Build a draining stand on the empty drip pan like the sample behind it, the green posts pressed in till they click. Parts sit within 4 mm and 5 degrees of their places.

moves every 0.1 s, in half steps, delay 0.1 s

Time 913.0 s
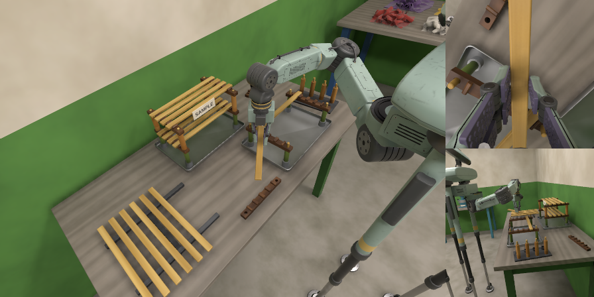C546 R522654412500600500402500519021e598609459

R561498588500534500500e605506495
R561498588500532498500e606480483
R559498585500532498500e596474476
R557498587502532500500e582494477
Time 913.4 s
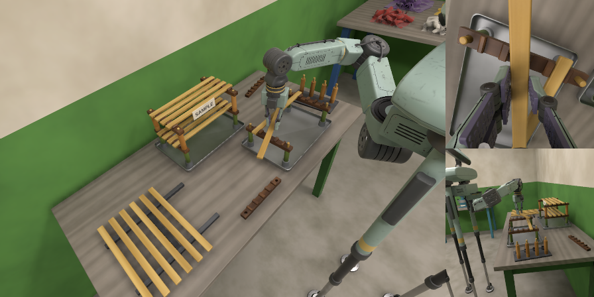C546 R534653429500600499408500540021e616608457

R555498587502532500500e574506478
R551498581500528500500e560506479
R544498570500524498500e546502482
R535498557502520498500
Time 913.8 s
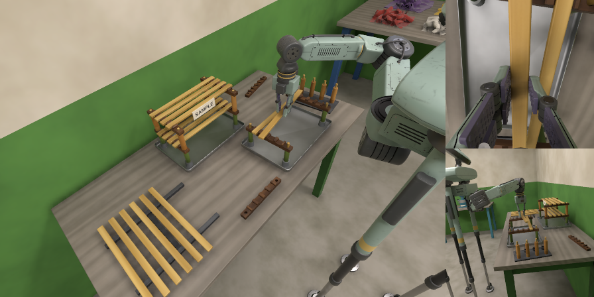C546 R546653449500600499421500561021e636609451

R526498544502516500500
R512500523
hold
R500500500500500498500
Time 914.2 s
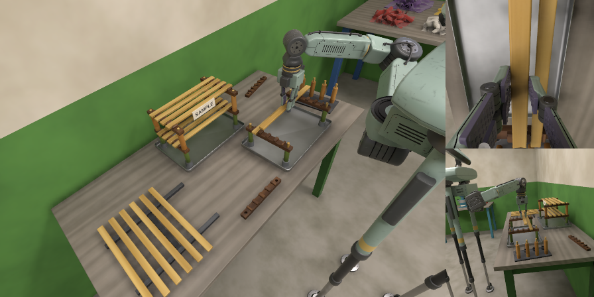C546 R550653455499600500426500567021e639610450

hold
hold
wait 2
R500518500
R500538500500502500500
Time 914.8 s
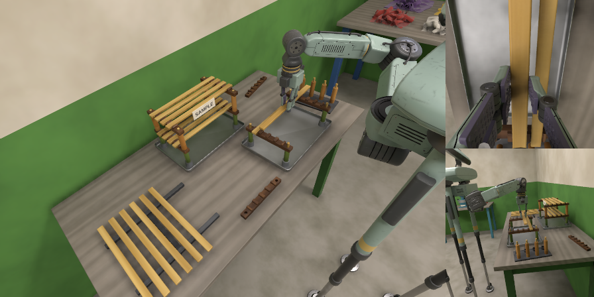C546 R550653455500600500426500567021e639610450

R500538500
R500530498
R500524500e508506499
R500520500
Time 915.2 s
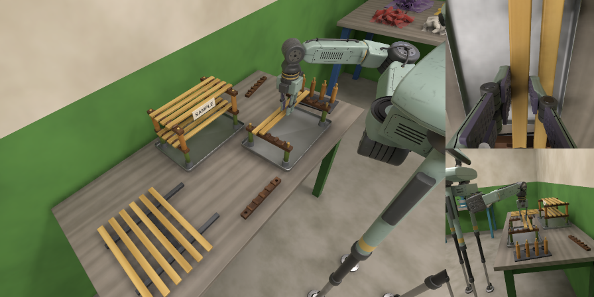C546 R550661455500600500426500568021e639614451

R500514500
R500510500
hold
hold
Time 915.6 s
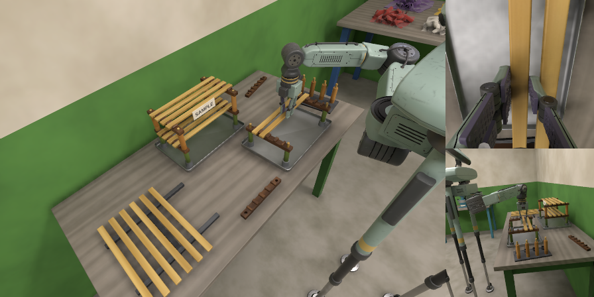C546 R550664455500600500426500568021e640614451

R500502500500500500510
R500502500500500500503
hold
hold
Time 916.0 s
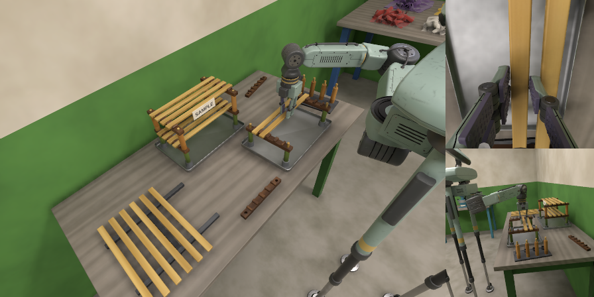C546 R550664455500600500426500568025e640615451

hold
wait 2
R500478500
R494456495500498500506
R474452476500490500500
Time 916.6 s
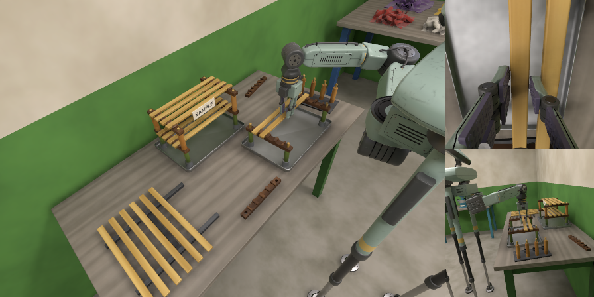C546 R550661455500600500426500567024e639613451

R450464453500480500500e450470516
R433480438500472500500
R426494429500470500500
R422504427500468500500e410494524
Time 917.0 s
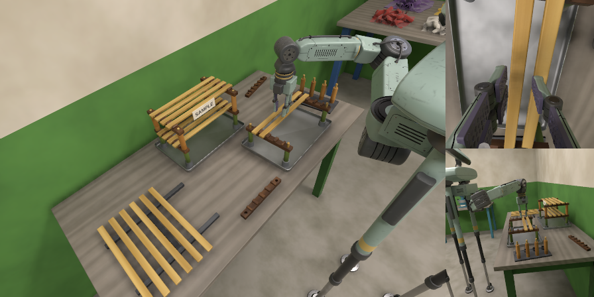C546 R541655446500600500418500557030e630608454

R422506429500468500500e406490518
R424506429500470500500e404496514
R422510427500468502500e401498507
R424512429498468502500e402498501
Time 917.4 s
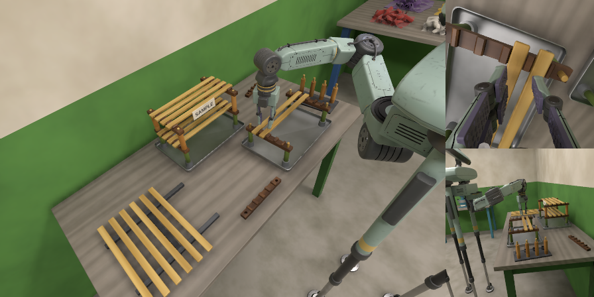C546 R523656430501600501407500536030e608607458

R426514431498470500500e402504497
R424518429500470502500e400508491
R424520429500470502500e401506483
R426518431500470502500e402508477
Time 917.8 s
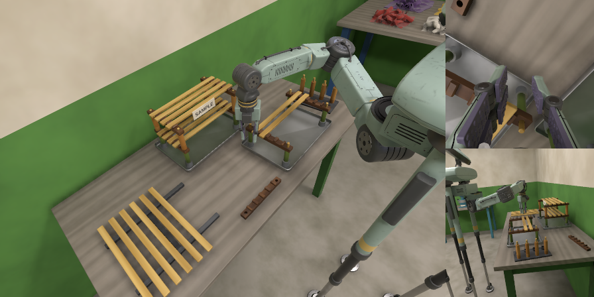C546 R504659413500600500400500510030e580607456

R424520431500468502500e402510471
R424522431500470502500e405512466
R424522429500470500500e407512460
R426520429500470502500e410516454
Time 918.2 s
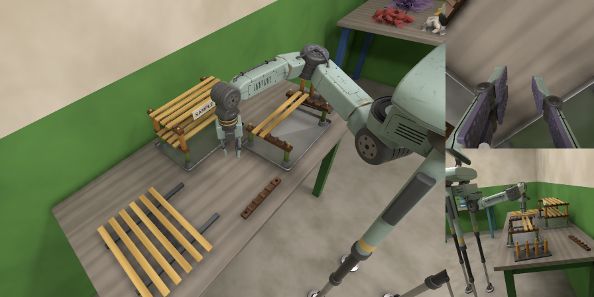C546 R487664397501600500401501486030e558610448

R428520433500470502500e418514451
R424520431500468502500e420512445
R424522431500470502500e423516439
R424522429500470502500e426518433
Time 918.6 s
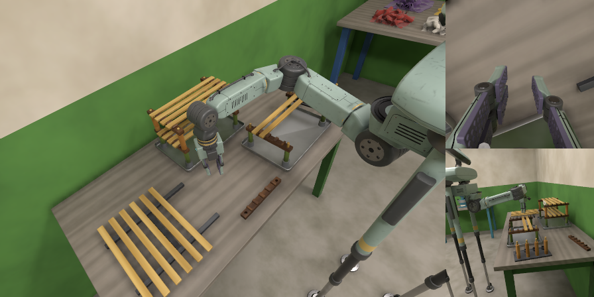C546 R471668382501600500407501463030e539613435

R426520433500470502500e434516432
R424520431500470502500e433516422
R424522431500470502500e439518418
R429520438500472502500e447516419
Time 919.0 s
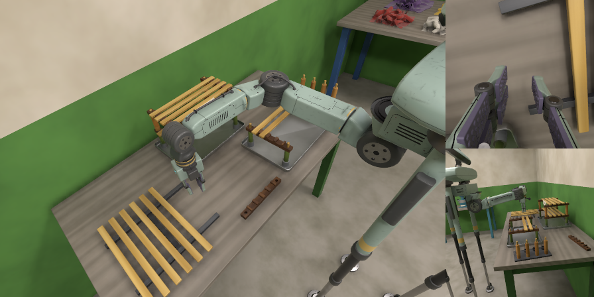C546 R454673366501600500418501443030e524617418

R437516444500474502500e455514422
R451514458500480502500e467510437
R465510469500486502500
R479504486
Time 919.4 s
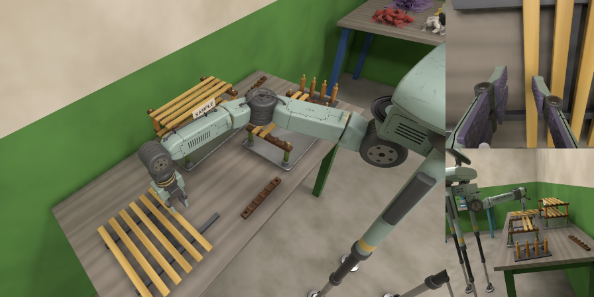C546 R442677355501600501429501429030e516619403

R492500495500498502500
hold
hold
R500518502
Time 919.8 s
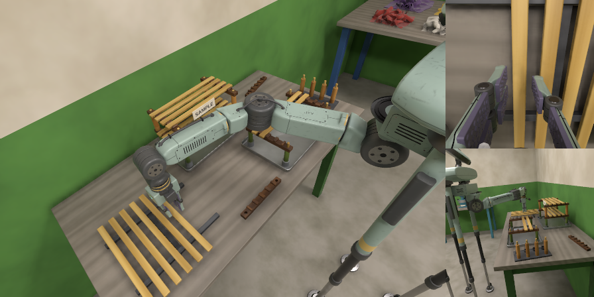C546 R440677353500600501431501428030e516619402

R500536502
R500544502
R500536502
R500526500
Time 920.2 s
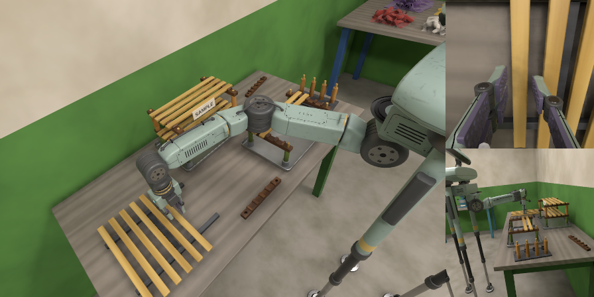C546 R440683354500600501431501428030e516623403

R500518500
hold
hold
R500500500500500500470
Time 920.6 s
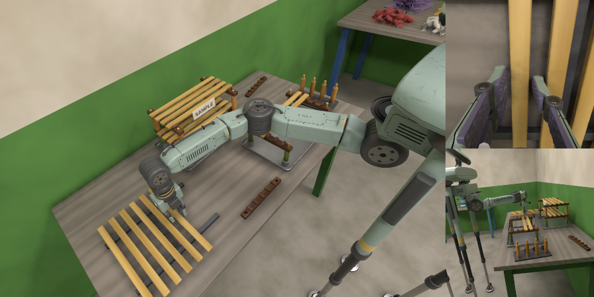C546 R440687354500600501431500428030e516625403

hold
hold
hold
hold
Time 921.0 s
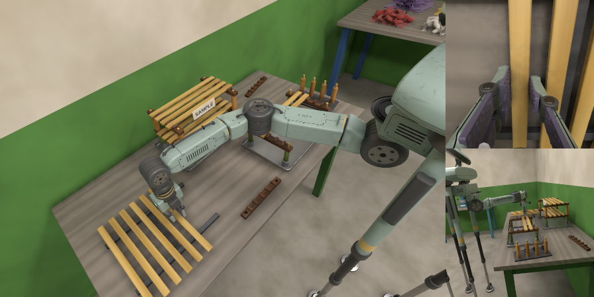C546 R440688354500600501431500428022e516625403

hold
hold
hold
hold
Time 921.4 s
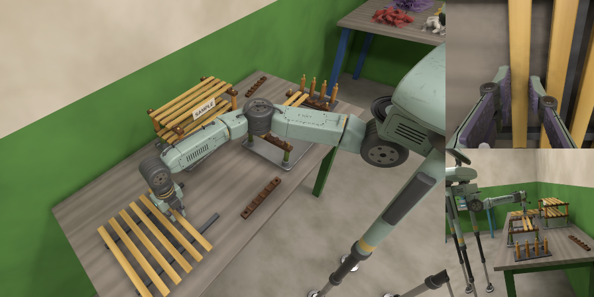C546 R440688354500600501431500428021e516625403

hold
R500476500e504482502
R506454501e504468504
R532442503500508500500
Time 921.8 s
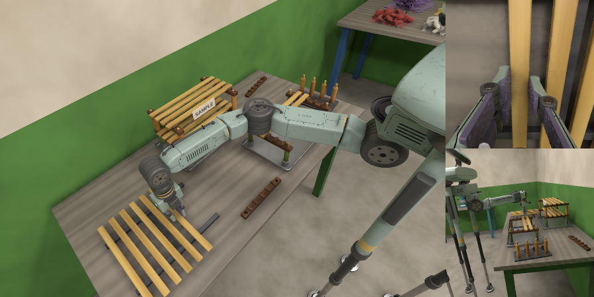C546 R440686354500600500431500428021e516624403

R562444507498518500500
R582452521498526500500
R593460534500530498500e551474583
R595466544500530498500e557472581
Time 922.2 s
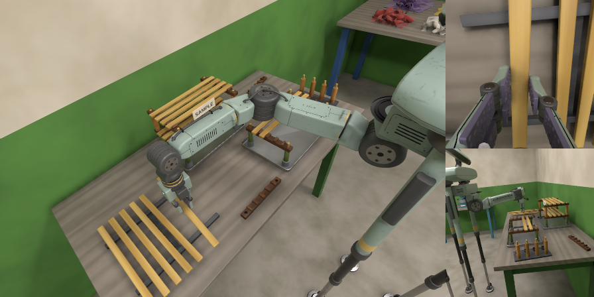C546 R455673357499600500421499439021e525616419

R594470550500530498500e563472578
R591468556498532498500e568476574
R587468560498532496500e570482568
R585468566500532498500e578480567
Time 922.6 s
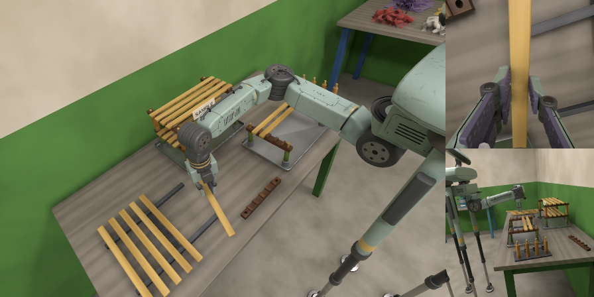C546 R472667366499600500410499456021e535611431

R584470568500530498500e585476562
R580470567500530498500
R582470569500532498500
R582474571498532498500e600490549
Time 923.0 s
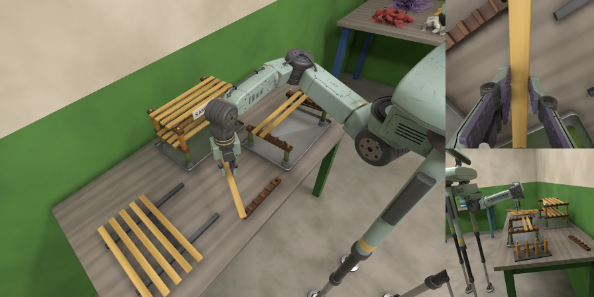C546 R490660381499600500402499478021e554607445

R578478573498532498500e605488541
R576482575500532498500e607492535
R578486577500532498500e610496528
R577490579500530498500e613504522
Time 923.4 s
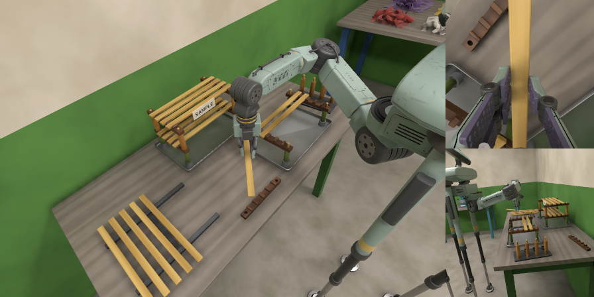C546 R510655398499600500400499505021e583605456

R579492581500532498500e615508514
R574494577500532498500e614510508
R575496581500532498500e616514500
R573498581500532500500e609514489
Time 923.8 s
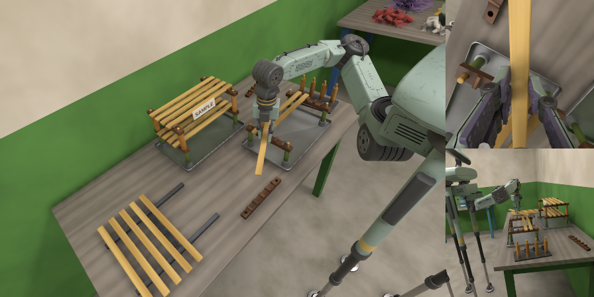C546 R525654414499600500403500526021e603607458

R573498581500532500500e608516483
R573498581500532498500e609492471
R573498581500532498500e604474459
R566498574502528498500e586482461
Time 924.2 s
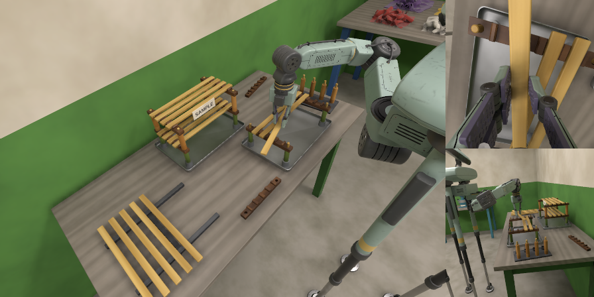C546 R543653434500600499414500551021e633607452

R558498569502526500500e569502468
R545498554500520500500e548510478
R535498539500516498500e531506485
R518498522e515498491
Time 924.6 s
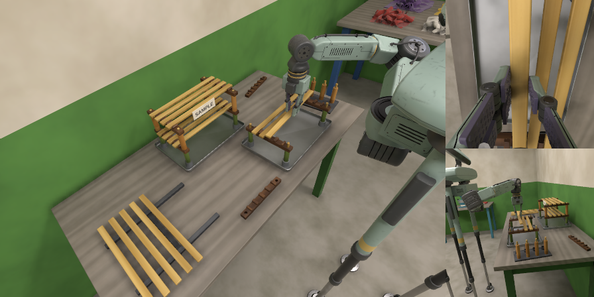C546 R555653447499600499424500565021e645608446

R505500508
hold
hold
hold
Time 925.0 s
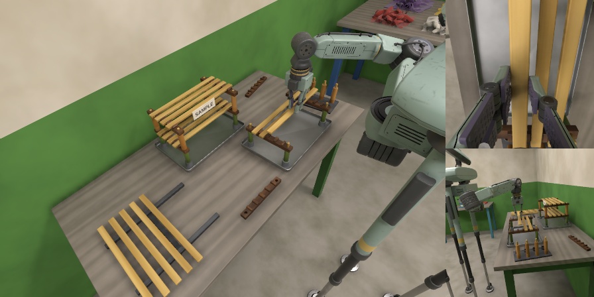C546 R557653449500600500426500567021e645608446

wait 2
R500520500
R500538500502502500500
R500538500
R500530500
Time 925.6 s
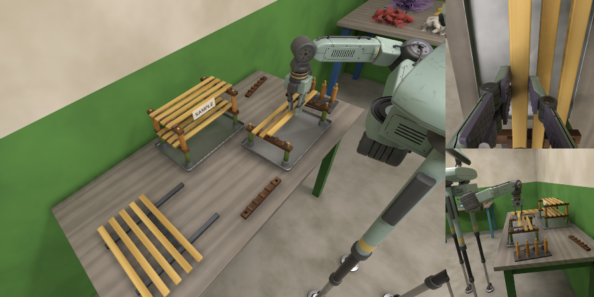C546 R557658449500600501426500568021e646611446

R500524498
R500520498
R500514500
R500510502e506500499
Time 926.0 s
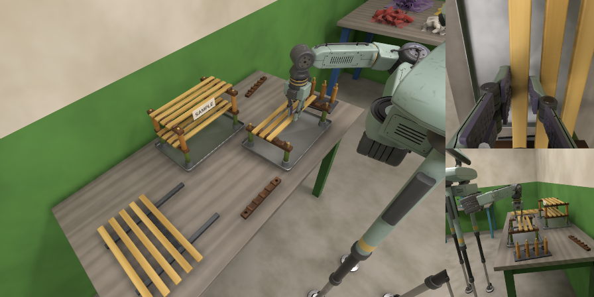C546 R557663449500600501426500568021e646613447

hold
R500502500
R500502500500500500500
hold
hold
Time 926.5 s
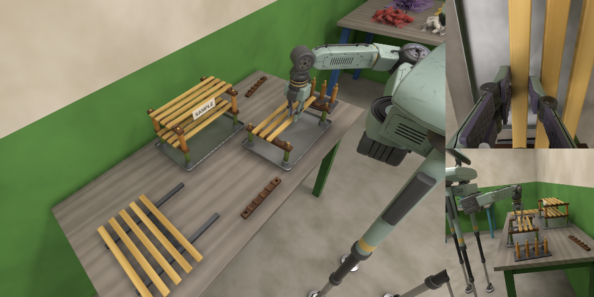C546 R557664449500600500426500568021e647613447

R500502500500500500510
R500502500500500500503
hold
hold
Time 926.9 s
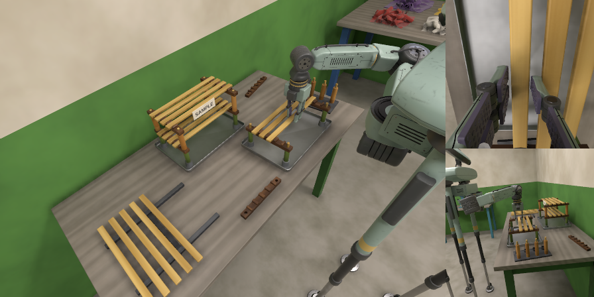C546 R557664449500600500426500568025e647614447

hold
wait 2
R500478500
R494458495500498500506
R472454477500490500500
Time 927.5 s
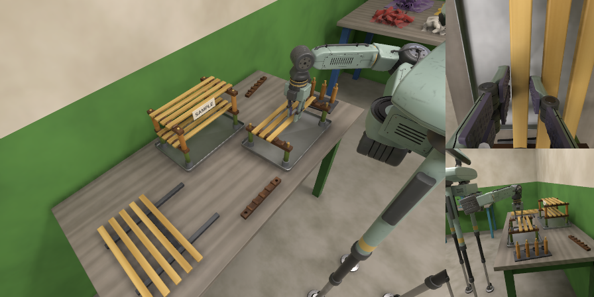C546 R557661449500600500426500567024e646612447

R448466455500482500500e444472523
R431484442500476500500e425474530
R421498435500472500500e411480532
R420506433498470500500e403490532
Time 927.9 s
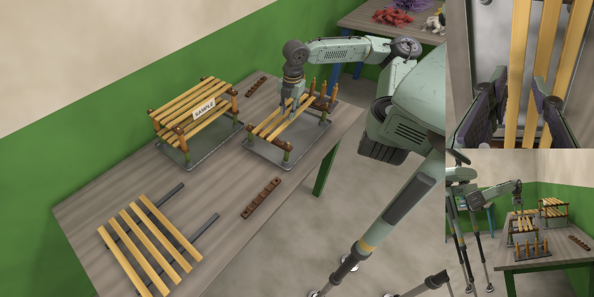C546 R544655439500600501417500556030e630606453

R420508433498470500500e399494527
R422508433500472500500e398490519
R422508433500472502500e395492511
R420510433500472502500e395498507
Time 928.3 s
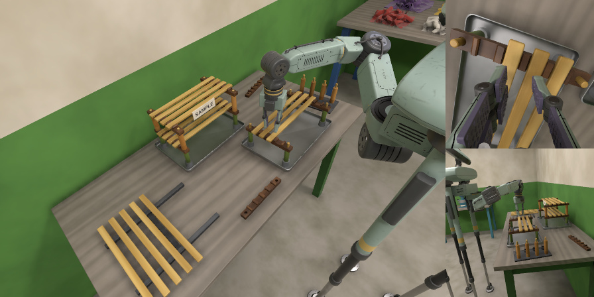C546 R529657426501600500408501538030e613605457

R420510433500472502500e392502501
R421512435500472502500e394502493
R421514435500470502500e393504485
R421516435500470500500e395506479
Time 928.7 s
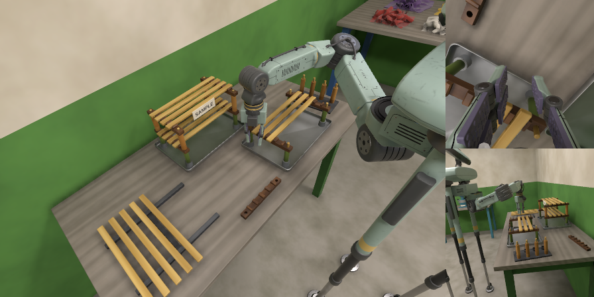C546 R509659409500600501401500515030e583604456

R420518431498470500500e396508473
R420518433500472502500e400510467
R419518435500472502500e405514462
R421518435500472502500e411512456
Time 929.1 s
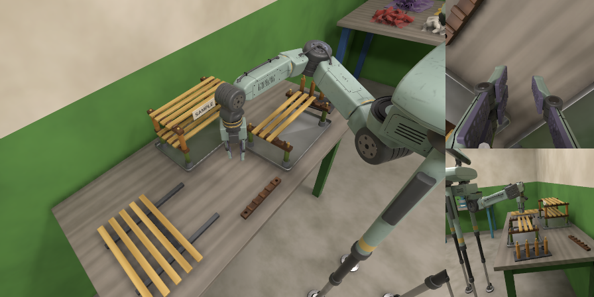C546 R493663396501600500400501495030e565606451

R422520433500472502500e412516450
R422518433500472502500e415518444
R421520435500472502500e421518441
R419520435500470502500e425516435
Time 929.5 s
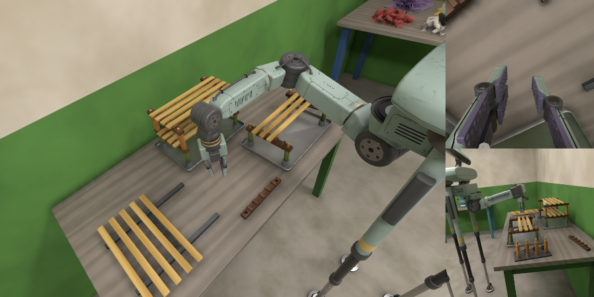C546 R476667381501600500403501474030e545609439

R419518435500470502500e430516430
R419518435500472502500e432520424
R421518437500472502500e439520420
R421518437500472502500e443520415
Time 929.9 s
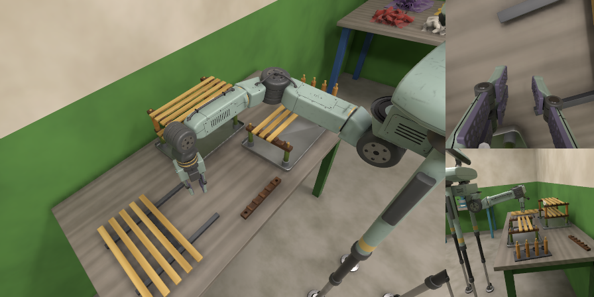C546 R458671366501600500412501453030e528613423

R423520437500472502500e448520409
R427518441500474502500e456518408
R434514448500478504500e463516412
R447512461500482504500e474514427
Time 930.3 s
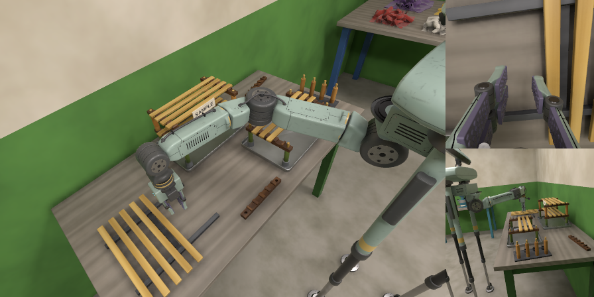C546 R440675351501600500425501434030e514618397

R460510470500486502500e485506440
R479504486e493504469
R492500497500498502500e499502494
hold
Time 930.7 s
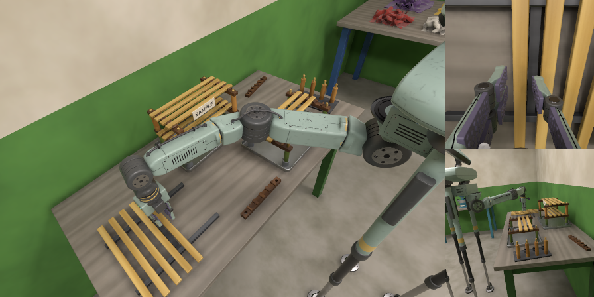C546 R433677345501600500431501428030e512619389

hold
hold
hold
R498518502
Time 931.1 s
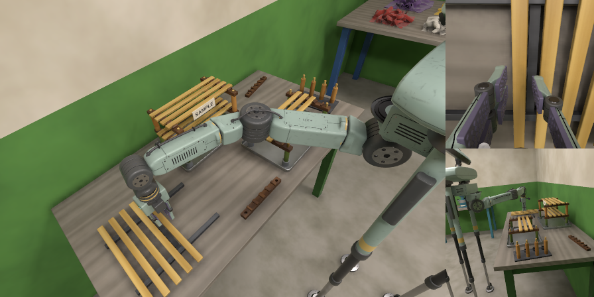C546 R433677345500600500431500428030e512619389

R498536504
R500542502
R500536500
R500526500
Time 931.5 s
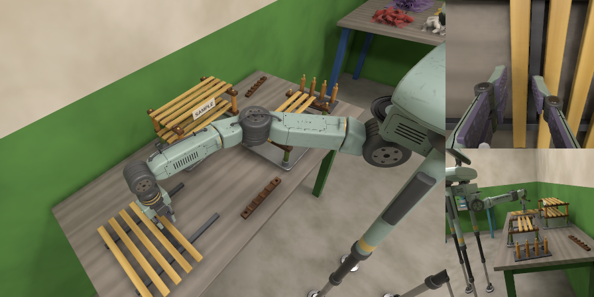C546 R433684346500600500431500428030e512623389

R500518500
hold
R500502500
R500500500500500500470
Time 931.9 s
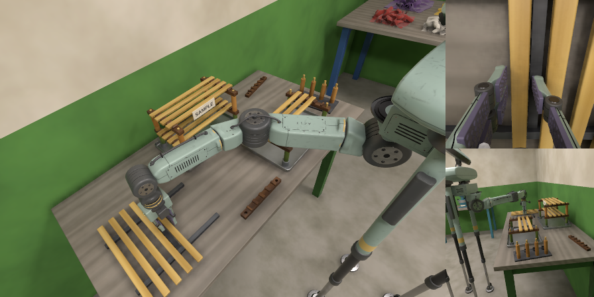C546 R433687346500600500431500428030e512625389

hold
hold
hold
hold
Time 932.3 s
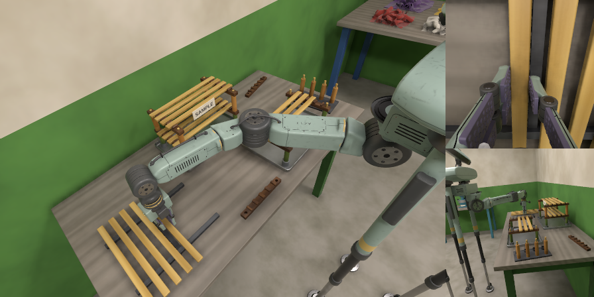C546 R433687346500600500431500428022e512625389

hold
hold
hold
hold
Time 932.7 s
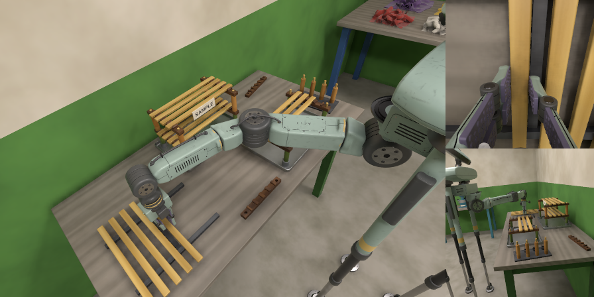C546 R433687346500600500431500428021e512625389

hold
R500478500
R504454502500502500500e503474506
R529442515500508500500e512464541
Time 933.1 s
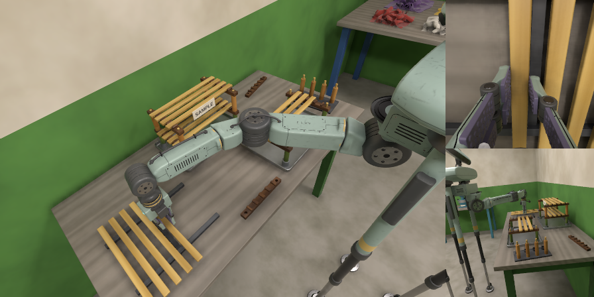C546 R433682346500600500430500428021e512622390

R556446531500516500500e527460579
R574456545498524500500
R588464552498528498500
R592470552498528498500e552474597
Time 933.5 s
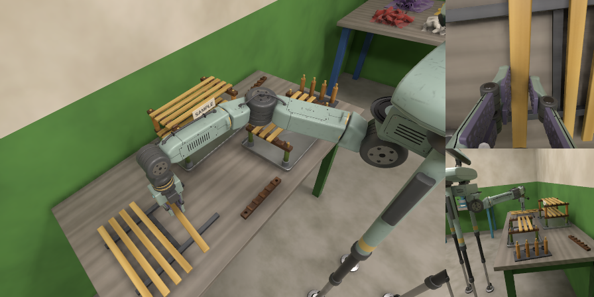C546 R448673354499600500420499440021e520615410

R592472554500528498500e557470587
R591472556500530496500e561476582
R589472556500530496500e566476576
R589472556500528498500e568478570
